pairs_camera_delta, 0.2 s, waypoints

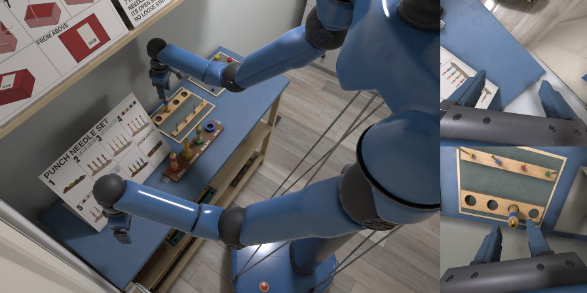R -231 -227 1339, -3 55 84, -21 81 -54, 44. L -268 226 952, -3 55 84, -1 84 -55, 94. Base. Camera 1143, 3 -55 -84

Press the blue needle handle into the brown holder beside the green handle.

R: position x=-2 y=+5 z=+10 | L: position x=+0 y=+0 z=+0 | base forward=+0 left=+0 turn_left=+0.0
